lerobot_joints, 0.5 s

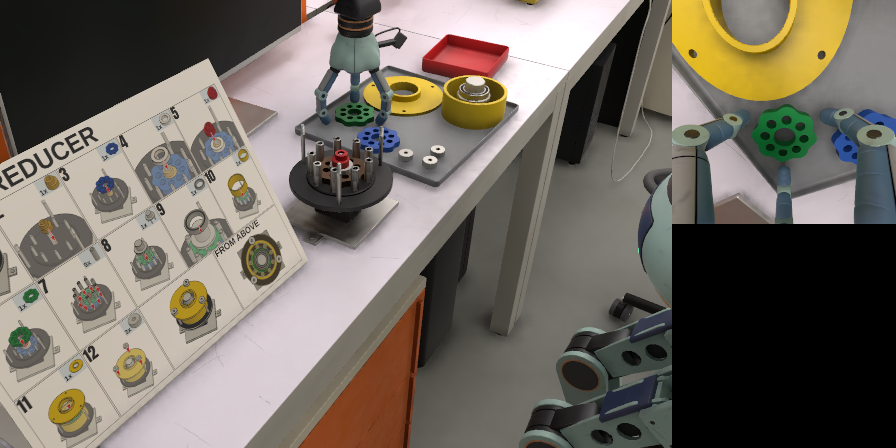R joints 7 54 72 1 46 -128, 587 -78 19, 0 0 -100, -50 87 0, 91, tips 0 -51 147, 46 27 147, -49 28 147. Torso joints 253. Base. Camera -3 918 657, 42 -67 -61, -85 -53 0
{"j1.pos": 7.1, "j2.pos": 53.8, "j3.pos": 71.9, "j4.pos": 1.5, "j5.pos": 45.6, "j6.pos": -127.9, "grip.pos": 64, "thumb_x.pos": 0.0, "thumb_y.pos": -50.9, "thumb_z.pos": 146.8, "index_x.pos": 45.9, "index_y.pos": 26.7, "index_z.pos": 146.8, "middle_x.pos": -48.6, "middle_y.pos": 28.1, "middle_z.pos": 146.7, "t1.pos": 253.3, "forward.pos": 0.0, "left.pos": 0.0, "turn_left.pos": 0.0}

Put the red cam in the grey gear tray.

{"j1.pos": 7.2, "j2.pos": 51.7, "j3.pos": 72.3, "j4.pos": 1.4, "j5.pos": 47.2, "j6.pos": -127.8, "grip.pos": 61, "thumb_x.pos": 0.0, "thumb_y.pos": -51.9, "thumb_z.pos": 146.8, "index_x.pos": 44.0, "index_y.pos": 25.7, "index_z.pos": 146.8, "middle_x.pos": -44.1, "middle_y.pos": 25.4, "middle_z.pos": 146.7, "t1.pos": 253.3, "forward.pos": -0.1, "left.pos": 0.0, "turn_left.pos": 0.0}
